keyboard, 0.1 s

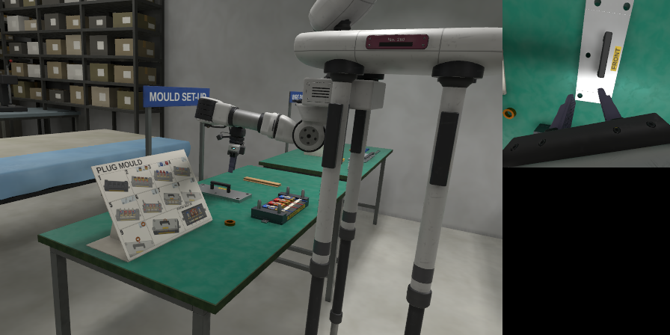R -69 377 1622, -12 99 1, 13 0 99, 43. Base. Camera 523, 1 22 98, 100 -6 0

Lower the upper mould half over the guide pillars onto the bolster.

> a12 f6 w15 e4 l1
